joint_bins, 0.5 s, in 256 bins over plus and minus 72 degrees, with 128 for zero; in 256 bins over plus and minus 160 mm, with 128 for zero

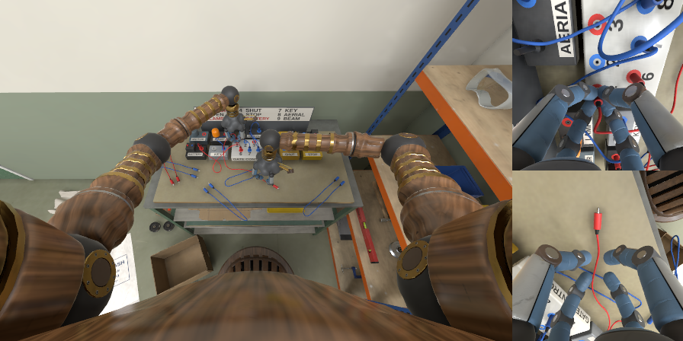R joints 36 65 -110 109 59 -81 -26, 543 -54 98, 1 0 -100, -26 97 0, 33, tips 0 -26 179, 26 0 178, 0 26 179, -26 0 178. L joints 20 58 -76 60 58 -86 82, 792 112 91, -5 -1 -100, -70 -71 4, 7, tips 0 13 179, 12 0 179, -1 -14 180, -14 1 179. Torso joints 571. Base. Head 0 60. Camera 105 -1 918, 50 0 -87, 0 -100 0

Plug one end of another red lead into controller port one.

128 128 128 128 128 128 128 43 128 128 128 128 128 128 128 128 128 128 128 128 127 128 128 127 128 128 128 0 128 128 128 128 128 128 128 128 128 128 128 128 128 128 128 128 128 128
